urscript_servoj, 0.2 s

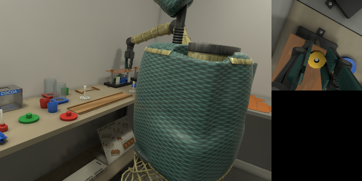R joints 133 30 22 73 -38 -69 73, 884 -407 153, 0 1 -100, -89 -46 0, 26. Torso joints 539. Base. Camera -460 670 404, 72 -64 -26, -64 -76 10
servoj([2.3284, 0.5157, 0.3771, 1.2755, -0.6655, -1.2072, 1.2688])
rq_move(195)
set_torso([0.539])
set_base([0.000, 0.000, 0.0000])

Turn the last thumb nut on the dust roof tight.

servoj([2.3445, 0.4573, 0.2833, 1.2716, -0.5660, -1.1836, 1.7115])
rq_move(254)
set_base([0.000, 0.000, 0.0001])
